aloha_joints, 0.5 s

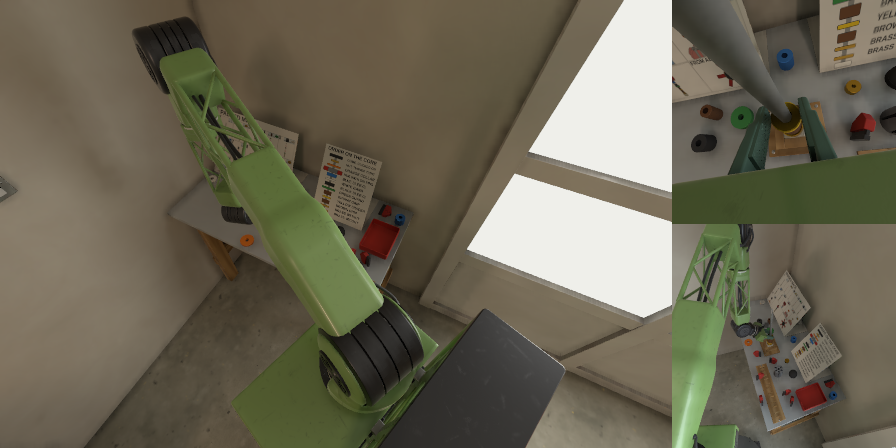R joints 8 67 125 -128 55 13, 725 -250 134, 28 -69 -66, -93 -37 0, 36. Torso joints 873. Base. Camera -7 143 1066, 43 -42 -80, -70 -71 0
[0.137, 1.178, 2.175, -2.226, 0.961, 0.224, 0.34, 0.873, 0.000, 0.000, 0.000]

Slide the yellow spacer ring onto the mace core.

[0.138, 1.186, 2.168, -2.228, 0.954, 0.223, 0.47, 0.873, 0.000, 0.000, 0.000]
